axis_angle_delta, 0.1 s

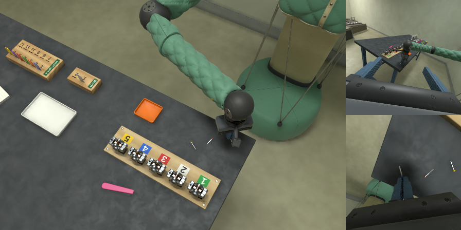R 747 -15 25, 0 0 -100, 70 -72 0, 4. L 584 354 317, 49 -85 -20, -86 -51 5, 110. Camera 1220 114 1056, -37 -29 -88, -56 83 -4

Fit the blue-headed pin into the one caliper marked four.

right position: 0.4 -0.6 2.3; rotation: -0.07 0.05 -1.00 1.0; gripper: 0.0
left position: 0.0 0.0 0.0; rotation: 0.60 -0.80 -0.02 0.1
